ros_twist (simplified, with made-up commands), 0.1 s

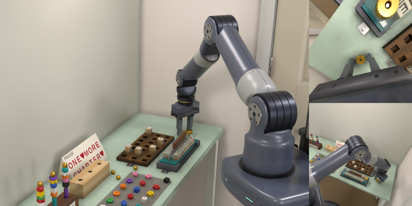R 31 -568 14, 0 0 -100, 97 26 0, 42. Base. Camera 940 1095 836, -40 -85 -35, -91 42 2

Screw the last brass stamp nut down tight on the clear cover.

twist: {linear: {x: 0.000, y: 0.000, z: 0.000}, angular: {x: 0.00, y: 0.00, z: 0.00}}
gripper: {position: 0.002}
cmd_vel: {linear: {x: 0.000, y: 0.000}, angular: {z: 0.00}}
